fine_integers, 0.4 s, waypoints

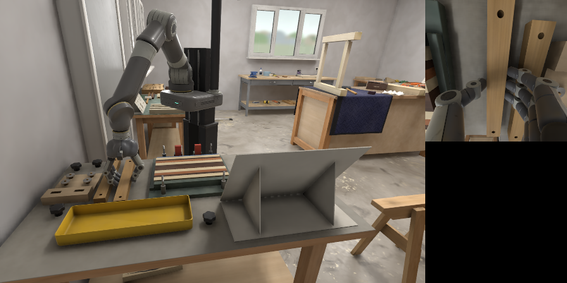R 575 260 874, 3 -2 -100, 82 -57 4, 38, tips 0 -31 176, 30 30 178, 0 30 178, -30 30 178. Base. Camera 908 1037 1353, -69 -62 -37, -68 73 3
57506,26049,87416,27516,14419,257,3811,0,-3147,17606,3034,3002,17824,0,2994,17819,-3034,3027,17847,0,0,0

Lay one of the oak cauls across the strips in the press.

57471,26073,87415,27520,14415,252,1927,0,-767,16776,3034,1662,17487,0,1671,17470,-3034,1563,17476,-3,2,0
